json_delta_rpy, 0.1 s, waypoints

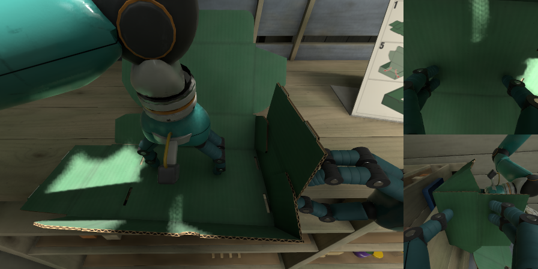R 304 -134 846, 23 97 -9, 0 9 100, 55, tips 0 -37 145, 12 36 146, -12 36 146. L 383 30 800, 20 -4 -98, 6 100 -2, 101, tips 0 60 145, 12 -58 147, -12 -58 146. Base. Head 0 42. Camera 191 0 1043, 74 0 -67, 0 -100 0

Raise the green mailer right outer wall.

{"right": {"position": {"x": 23.8, "y": 18.0, "z": 21.3}, "rotation": {"roll": -17.5, "pitch": 3.3, "yaw": 6.1}, "grip": 0.45, "thumb": {"thumb_x": 0.0, "thumb_y": 0.2, "thumb_z": 0.1}, "index": {"index_x": 0.0, "index_y": 2.9, "index_z": 0.3}, "middle": {"middle_x": 0.0, "middle_y": 0.4, "middle_z": 0.0}}, "left": {"position": {"x": -1.9, "y": 0.6, "z": -10.9}, "rotation": {"roll": -0.2, "pitch": 0.4, "yaw": -0.3}, "grip": 0.68, "thumb": {"thumb_x": 0.0, "thumb_y": -9.0, "thumb_z": 1.2}, "index": {"index_x": 0.0, "index_y": 5.1, "index_z": 1.3}, "middle": {"middle_x": 0.0, "middle_y": 0.2, "middle_z": 0.0}}, "base": {"forward": 0.1, "left": -0.6, "turn_left": 0.1}, "head": {"pan": 0.7, "tilt": -0.7}}
